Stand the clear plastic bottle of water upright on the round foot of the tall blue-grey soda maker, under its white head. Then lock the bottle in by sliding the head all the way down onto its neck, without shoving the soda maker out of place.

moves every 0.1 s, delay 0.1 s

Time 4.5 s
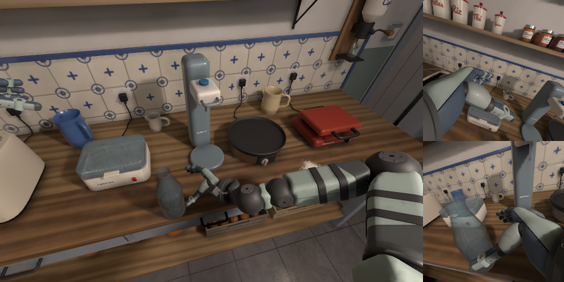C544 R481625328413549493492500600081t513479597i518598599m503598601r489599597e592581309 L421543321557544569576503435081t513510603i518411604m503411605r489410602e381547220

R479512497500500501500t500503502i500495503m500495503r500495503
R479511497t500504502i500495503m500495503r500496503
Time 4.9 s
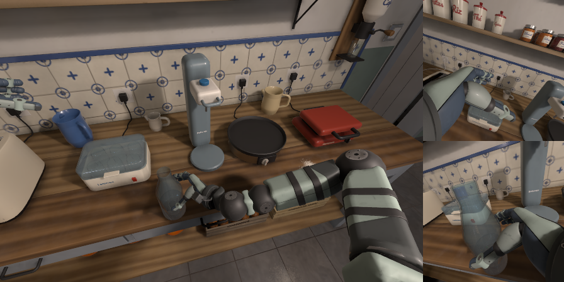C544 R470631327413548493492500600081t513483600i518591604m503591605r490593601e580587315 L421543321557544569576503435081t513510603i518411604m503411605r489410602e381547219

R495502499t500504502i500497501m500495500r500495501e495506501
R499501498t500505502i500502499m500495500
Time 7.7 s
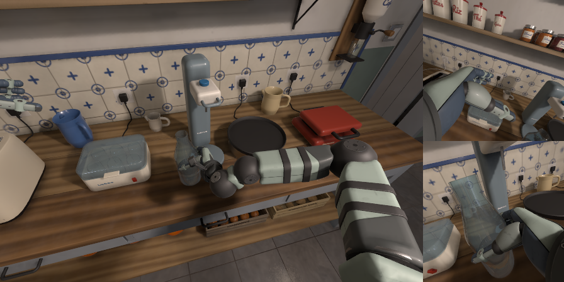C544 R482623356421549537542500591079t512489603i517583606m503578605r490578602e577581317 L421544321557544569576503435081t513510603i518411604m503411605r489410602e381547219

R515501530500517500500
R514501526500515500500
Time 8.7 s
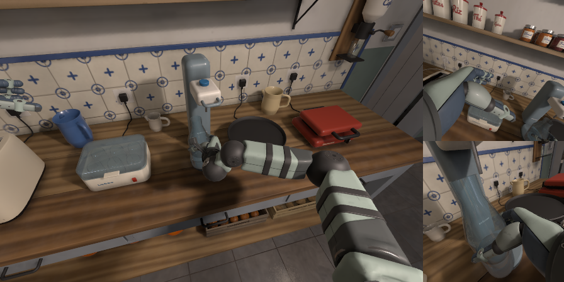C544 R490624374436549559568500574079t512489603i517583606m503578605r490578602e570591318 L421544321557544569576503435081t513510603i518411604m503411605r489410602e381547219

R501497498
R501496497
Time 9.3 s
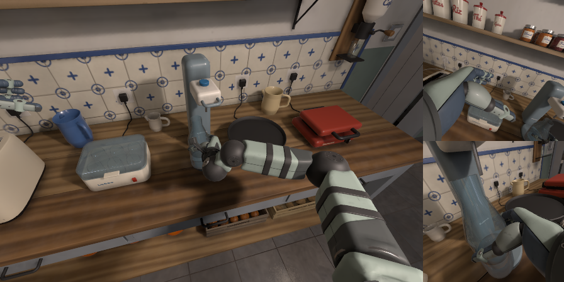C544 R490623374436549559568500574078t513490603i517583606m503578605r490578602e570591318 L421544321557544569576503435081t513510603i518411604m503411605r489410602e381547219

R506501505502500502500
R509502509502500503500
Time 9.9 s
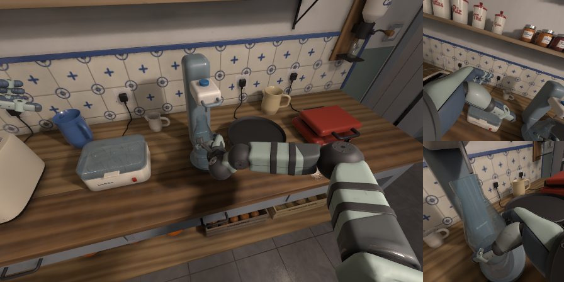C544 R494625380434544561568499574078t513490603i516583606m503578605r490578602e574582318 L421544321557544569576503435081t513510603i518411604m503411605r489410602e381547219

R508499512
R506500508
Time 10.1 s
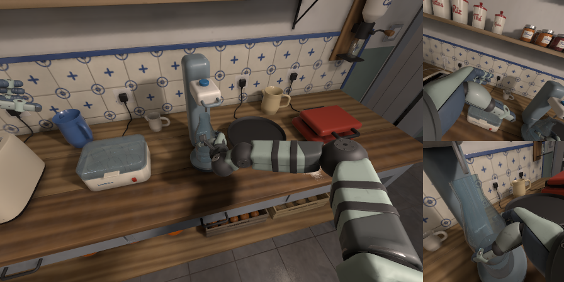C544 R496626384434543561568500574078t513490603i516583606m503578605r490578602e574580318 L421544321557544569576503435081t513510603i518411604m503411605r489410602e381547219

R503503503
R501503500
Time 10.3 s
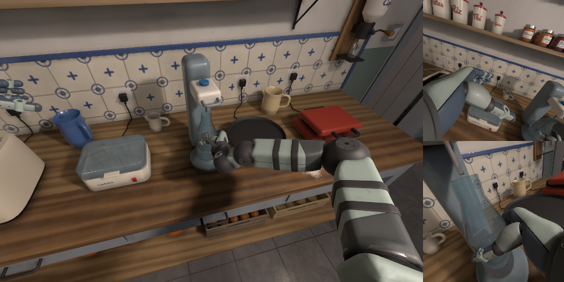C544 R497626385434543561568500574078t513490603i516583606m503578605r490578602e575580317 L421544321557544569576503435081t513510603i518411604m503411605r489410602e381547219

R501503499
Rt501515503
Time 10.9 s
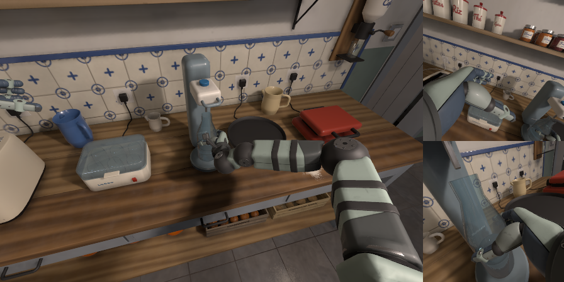C544 R497628386434543561568500574078t513490603i517583606m503578605r490578602e574580318 L421544321557544569576503435081t513510603i518411604m503411605r489410602e381547219

R501501498t500499500i500501500m500501500
R502500497r500501500
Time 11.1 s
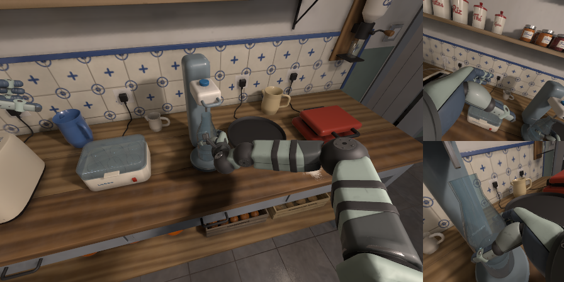C544 R497628386434543561568500574080t513488603i517583606m503578605r490578602e574580318 L421544321557544569576503435081t513510603i518411604m503411605r489410602e381548219

R506498494i500501499m500501500r500502500
R510495491t500501500i500502499m500501500
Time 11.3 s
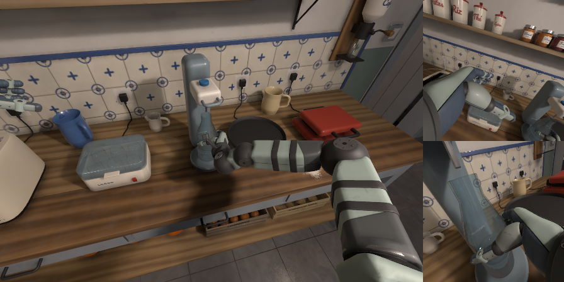C544 R497628386434543561568500574081t513487602i517584606m503579605r490578602e574580318 L421544321557544569576503435081t513510603i518411604m503411605r489410602e381547219

R516489485501499500500t500498499i500504498m500503500r500504500
R522483478502499498500t500496498i500510496m500509500r500509500
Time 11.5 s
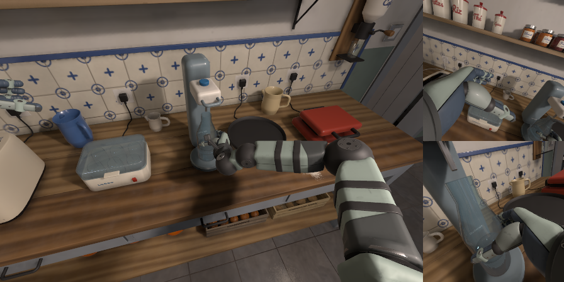C544 R500627383434543561568500574080t513488603i517582606m503580605r490580602e579579316 L421544321557544569576502435081t513510603i518411604m503411605r489410602e381547219

R527478471505498493500t500494497i500513494m500514497r500513498
R527474467508497488500t500493496i501519490m500515495r500514496
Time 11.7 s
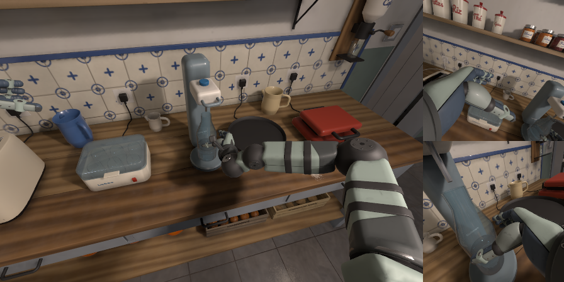C544 R505623378434544561567496574081t513486601i517586605m503585605r490585602e586576313 L421544321557544569576503435081t513510603i518411604m503411605r489410602e381547219

R521474468510496486500t499493496i501517490m500512494r500510496
R514475473510495485500t500495497i501512492m500509496r500508495
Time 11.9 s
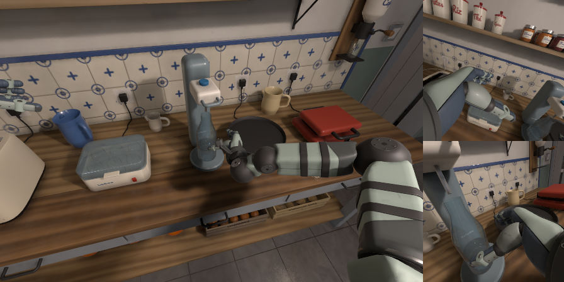C544 R510619373436546562565488575081t513483600i517592603m503592603r490592601e588574311 L421544321557544569576503435081t513510603i518411604m503411605r489410602e381548219

R506477478510495485500i500505495m500505497r500506496
R501479482510496485500i500502497
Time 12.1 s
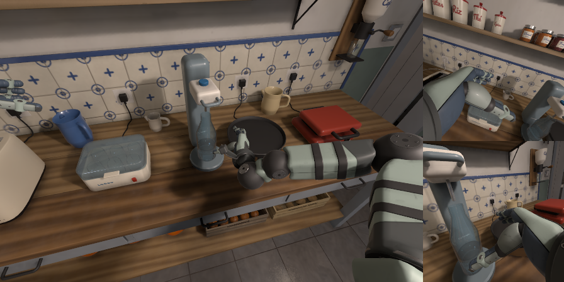C544 R513613367439548563560475576081t513478598i517601599m503598600r490597598e591567309 L421544321557544569576503435081t513510603i518411604m503411605r489410602e381548220

R497480484510496485500i500499499
R495481485510496484500i500499500
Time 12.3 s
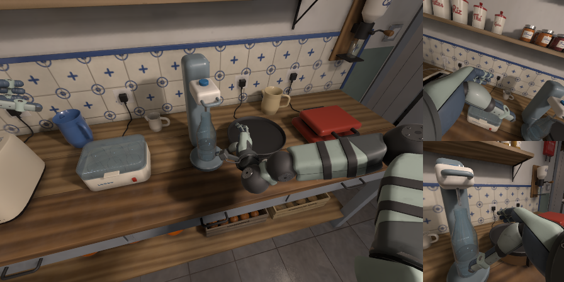C544 R514607362444550566552460575081t513478597i517602597m503601598r490601595e591560308 L421544321557544569576503435081t513510603i518411604m503411605r489410602e381547220

R494480486510496485500
R494479487510495485500
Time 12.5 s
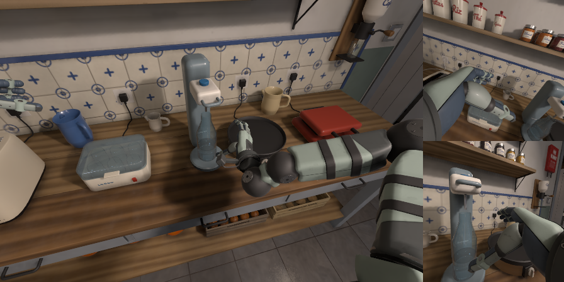C544 R513605360447551567546451574081t513478597i517601597m503601598r490601595e590559308 L421544321557544569576502435081t513510603i518411604m503411605r489410602e381547220

R494480487510495485500
R493480486510496485500
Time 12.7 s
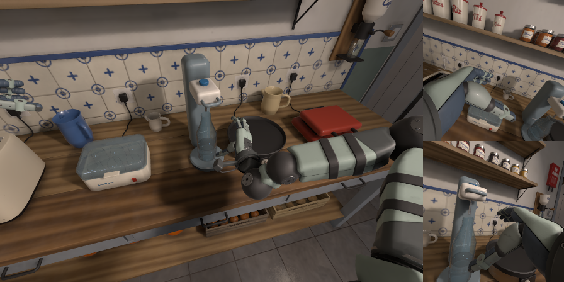C544 R511599357451552570535438571081t513478597i517601597m503601598r490601595e589555307 L421544321557544569576503435081t513510603i518411604m503411605r489410602e381547219

R493481486510496485500
R494482488510496485500
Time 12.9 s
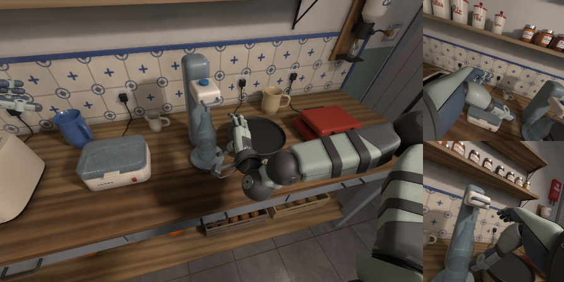C544 R510596355454552572528432568081t513478597i517601597m503601598r490601595e589554307 L421544321557544569576503435081t513510603i518411604m503411605r489410602e381547220

R493482492510495485500
R492484496510495485500
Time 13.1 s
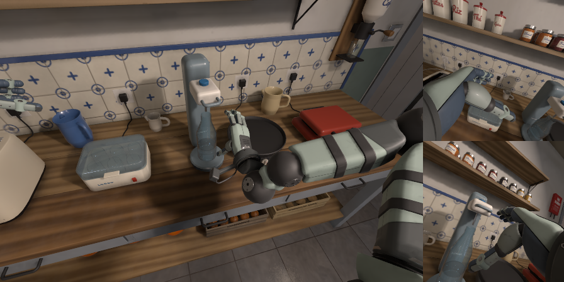C544 R508591352458551575515423562081t513478597i517601597m503601598r490601595e586549306 L421544321557544569576503435081t513510603i518411604m503411605r489410602e381547220

R489489505510496485500
R488495514509496485500e438456497
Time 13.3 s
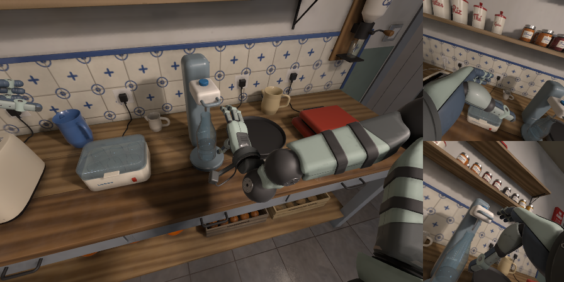C544 R507589352460551576506418557081t513478597i517601597m503601598r490601595e584545305 L421544321557544569576503435081t513510603i518411604m503411605r489410602e381547220

R489499520507497488500e421458493
R490501522506498491500
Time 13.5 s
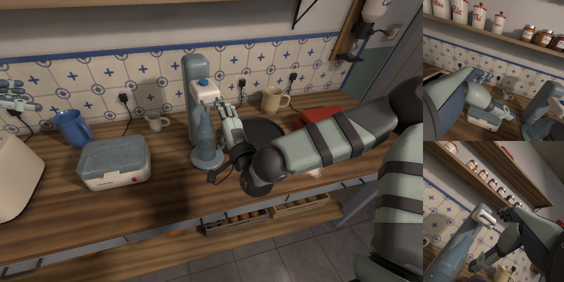C544 R504587356464549579492414550081t513478597i517601597m503601598r490601595e562531304 L421543321557545569576503435081t513510603i518411604m503411605r489410602e381547220

R492502521505499493500
R496501516504499495500
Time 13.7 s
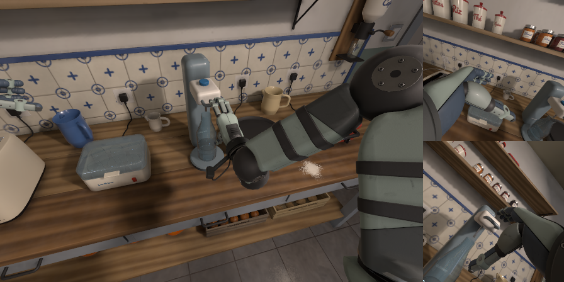C544 R502588360465548580487413547081t513478597i517601597m503601598r490601595e552528302 L421544321557544569576502435081t513510603i518411604m503411605r489410602e381547220

R499500509
hold
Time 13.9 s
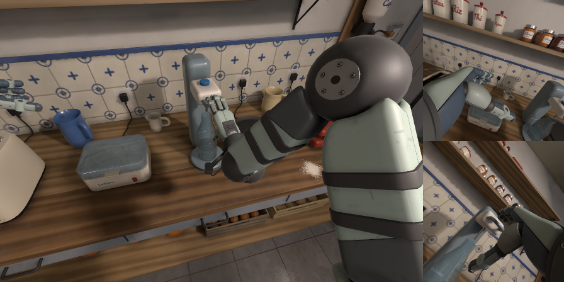C544 R501588364466547581482412544081t513478597i517601597m503601598r490601595e538526297 L422544321557544569576502435081t513510603i518411604m503411605r489410602e382547220

hold
R502500499500500500500
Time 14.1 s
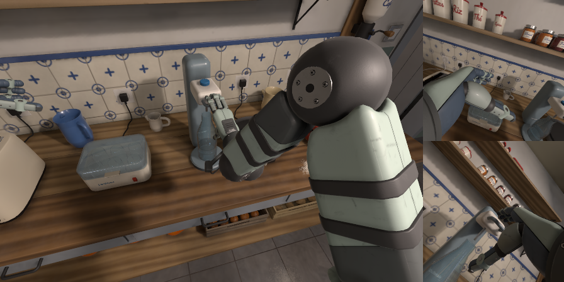C544 R501588365466547582482412543081t513478597i517601597m503601598r490601595e534526296 L422544321557544569576502435081t513510603i518411604m503411605r489410602e382547220

hold
hold
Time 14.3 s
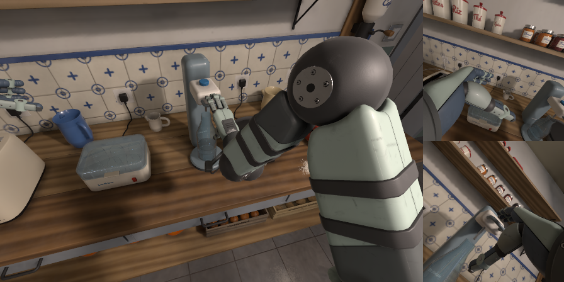C544 R501588365466547582482412543081t513478597i517601597m503601598r490601595e533525296 L422544321557545569576503435081t513510603i518411604m503411605r489410602e381547219

R502503500
R504507502500501500500
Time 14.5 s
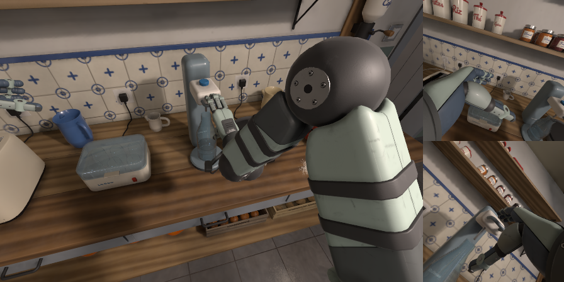C544 R501588365466547582482412543081t513478597i517601597m503601598r490601595e533525296 L421544321557544569576503435081t513510603i518411604m503411605r489410602e381547219

R504512502
R504516502
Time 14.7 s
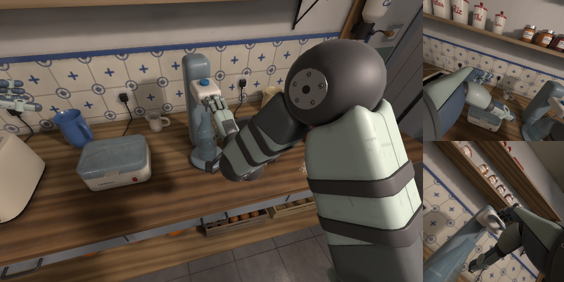C544 R502590366467547582482412543081t513478597i517601597m503601598r490601595e536528300 L422544321557544569576502435081t513510603i518411604m503411605r489410602e382547220

R503518500
R502520499
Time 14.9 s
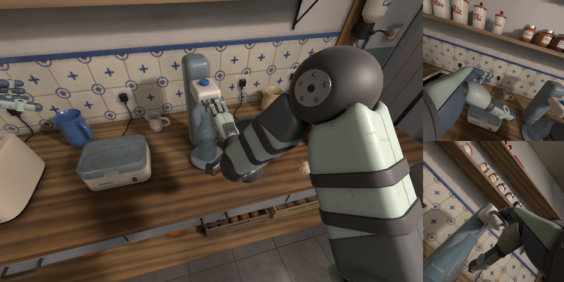C544 R502593366467546582482411543081t513478597i518605595m503601598r490603594e539531303 L422544321557544569576503435081t513510603i518411604m503411605r489410602e381547220

R502525499i500493504m501498501r500496502
R502527499i500490506r500494504
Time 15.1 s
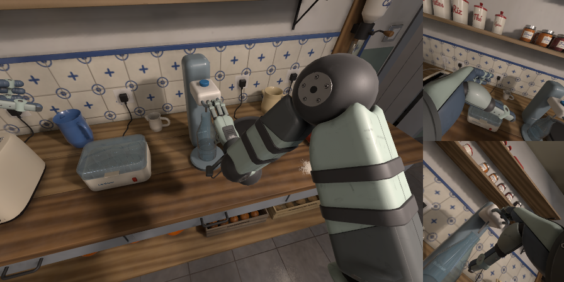C544 R502595367467546582483411542081t513478597i518608593m503604597r489606592e540533305 L421544321557544569576503435081t513510603i518411604m503411605r489410602e381547220

R502525499i500489507m501495502r500493504e507523516
R502522499i500487507r500492505
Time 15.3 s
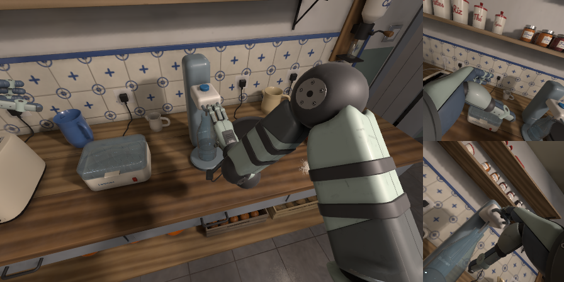C544 R502601367467546582483411542081t513477597i518608593m503604597r489606593e543539310 L422544321557544569576503435081t513510603i518411604m503411605r489410602e381547220

R502519499i499486508m501494503r500491505
R502518499i499485508r500490505
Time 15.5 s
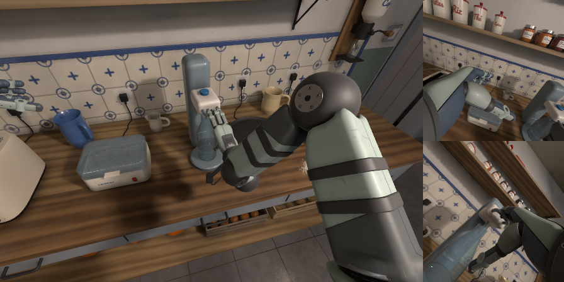C544 R502603367466546582483411542081t513477597i518607594m503603597r489605593e543541311 L421544322557544569576503435081t513510603i518411604m503411605r489410602e381547220

R502517499i499485507m501495502
R502515499i499485507r500491504
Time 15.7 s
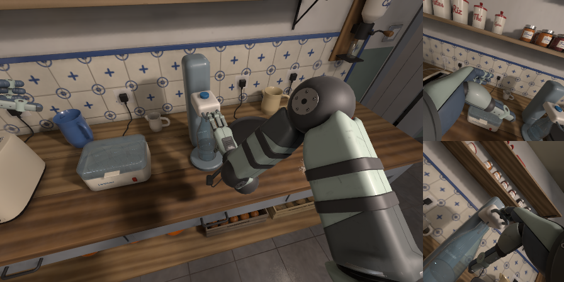C544 R502605367466546582483411542081t513478597i518605595m503601599r490603595e543543313 L421544322557544569576503435081t513510603i518411604m503411605r489410602e381547220

Ri500485506
Rm500497501
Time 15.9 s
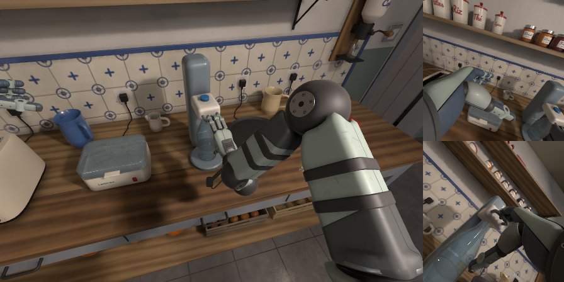C544 R502607367466545583483411542081t513478597i518603596m504600599r489602595e544545314 L421544322557544569576503435081t513510603i518411604m503411605r489410602e381547220

Ri499485507r500492503
Ri499485507
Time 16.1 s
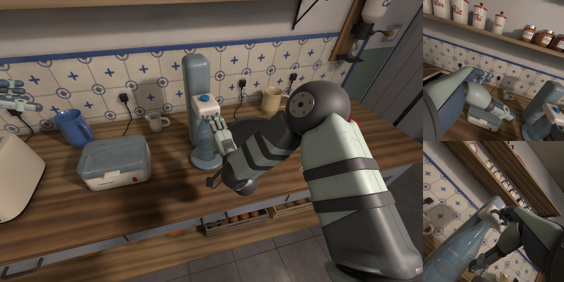C544 R502607367466545583483411542081t513478597i518603596m503600599r489602595e543545314 L421544322557544569576503435081t513510603i518411604m503411605r489410602e381547220

Ri499484507m500498501
R502502498
R502495497i499483507m500498500
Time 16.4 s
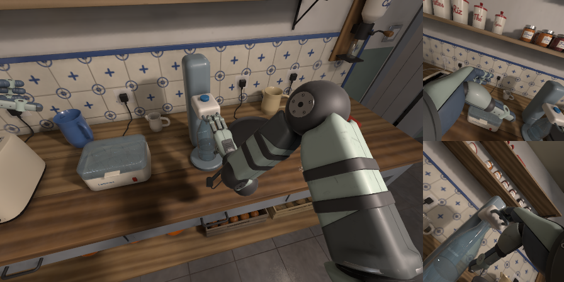C544 R502607367466545583483411542081t513478597i518602596m503600599r489601595e543544313 L422544322557544569576503435081t513510603i518411604m503411605r489410602e382547220

R504485491497501501500m500499500
R508478483496501504500m500502499
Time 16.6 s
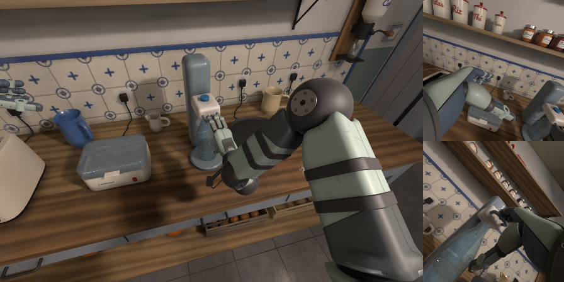C544 R502606366467546582482411543081t513478597i517598599m503598600r489598597e544543312 L422544322557544569576502435081t513510603i518411604m503411605r489410602e382547220

R517480469494502508500i500493502r500503499
R524486458493503510500i501504498r500506498
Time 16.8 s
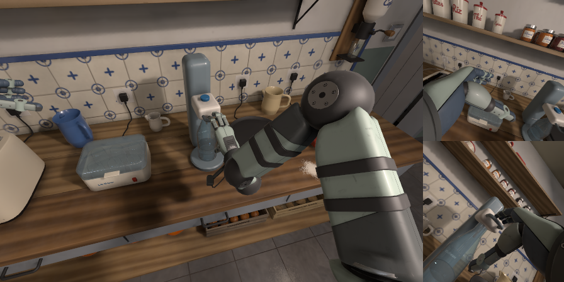C544 R503601363466548581485412546081t513478597i517588602m503599599r490594598e550539310 L422544321557544569576502435081t513510603i518411604m503411605r489410602e382547219

R524490460493503510500i501512496r500506498
R516493472495501508500i501513495m500501500r500504498e554531496
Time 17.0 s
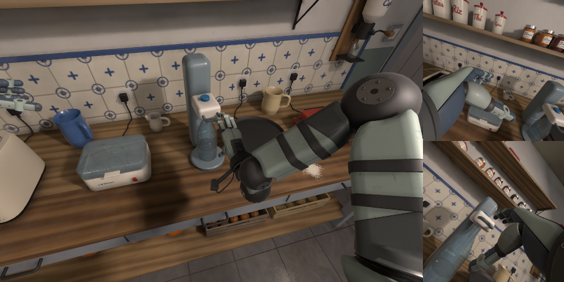C544 R509598352465550579495415552081t513478597i517589602m503600599r489599597e576545309 L422543321557544569576503435081t513510603i518411604m503411605r489410602e381547220

R506496487498500504500e528525500
Re507510501
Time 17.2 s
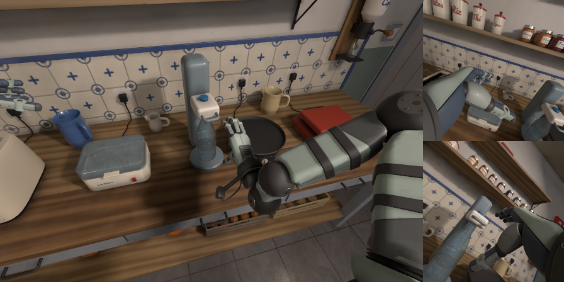C544 R511597348462551577500417555081t513478597i518598599m503601599r489601596e582551309 L421543321557544569576503435081t513510603i518411604m503411605r489410602e380547220

hold
R499500498
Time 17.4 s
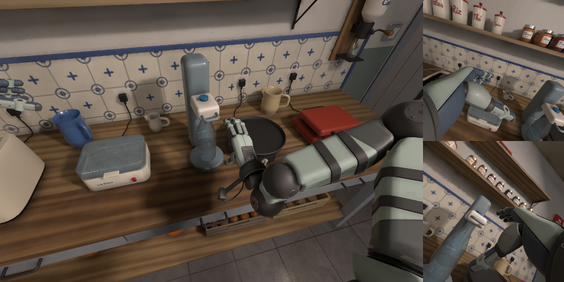C544 R511597347462551577499416555081t513478597i518600598m503601599r489601595e583551309 L421543321557545569576502435081t513510603i518411604m503411605r489410602e381547220

hold
hold
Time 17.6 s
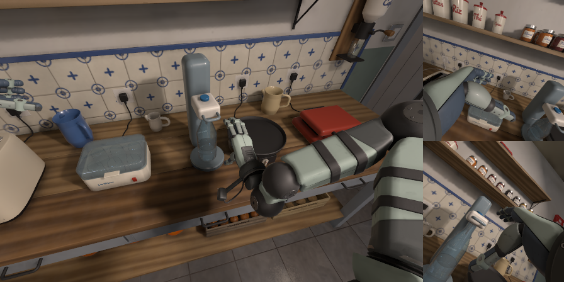C544 R511597347462551577499416555081t513478597i518600598m503601599r489601595e583551309 L421544321557544569576502435081t513510603i518411604m503411605r489410602e382547219

hold
hold
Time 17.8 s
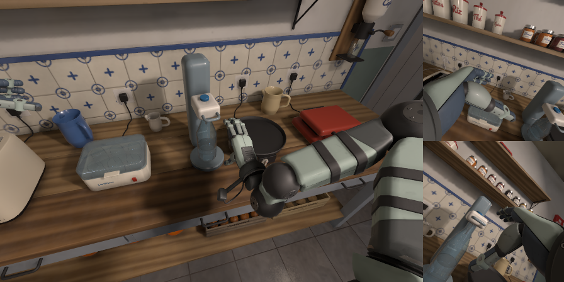C544 R511597347462551577500416555081t513478597i518600598m503601599r489601595e583551309 L421543321557544569576503435081t513510603i518411604m503411605r489410602e381547220

hold
hold
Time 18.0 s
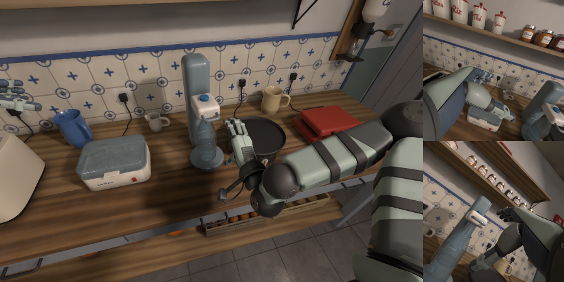C544 R511597347462551577499416555081t513478597i518600598m503601599r489601595e583551309 L421543321557544569576503435081t513510603i518411604m503411605r489410602e381547220

hold
hold
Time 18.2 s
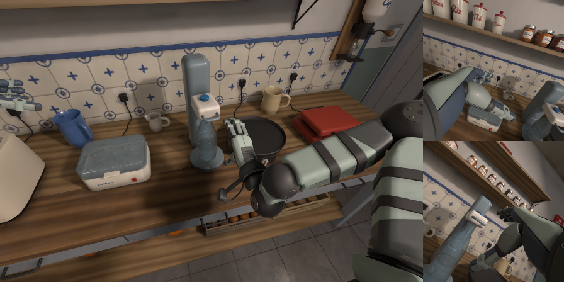C544 R511597347462551577499416555081t513478597i518600598m503601599r489601595e583551309 L421543321557544569576503435081t513510603i518411604m503411605r489410602e381547220

hold
hold
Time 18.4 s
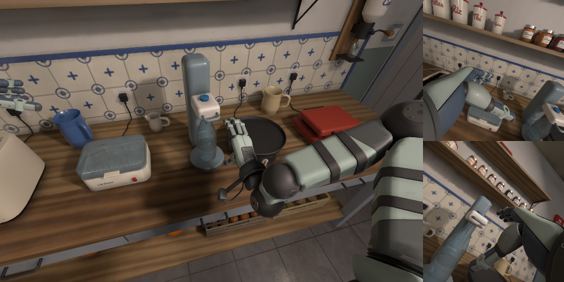C544 R511597347462551577499416555081t513478597i518600598m503601599r489601595e583551309 L421543321557544569576503435081t513510603i518411604m503411605r489410602e381547220

hold
hold
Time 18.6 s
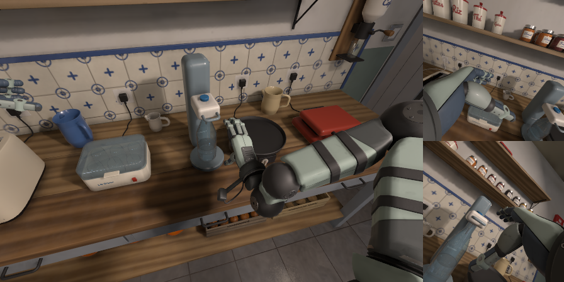C544 R511597347462551577499416555081t513478597i518600598m503601599r489601595e583551309 L421543321557544569576503435081t513510603i518411604m503411605r489410602e381547220

hold
hold
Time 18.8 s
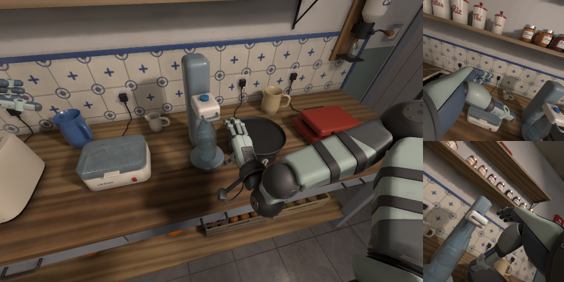C544 R511597347462551577499416555081t513478597i518600598m503601599r489601595e583551309 L421543321557544569576503435081t513510603i518411604m503411605r489410602e381547220

done
